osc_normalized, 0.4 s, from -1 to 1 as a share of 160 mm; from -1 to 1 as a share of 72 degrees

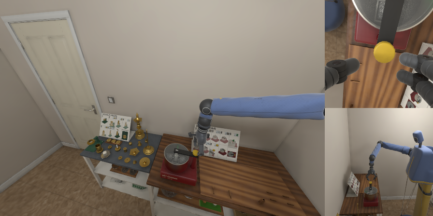R 730 -32 1122, 0 0 -100, 98 21 0, 60, tips 0 -42 168, 15 41 169, -15 41 169. Base. Camera 145 28 1772, 81 30 -50, 34 -94 0

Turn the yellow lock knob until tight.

[-0.252, -0.312, 0.246, -0.003, 0.003, -0.007, 0.22, 0.000, 0.000, 0.000, 0.000, 0.000, 0.000, 0.000, 0.000, 0.000, 0.000, 0.000, 0.000]
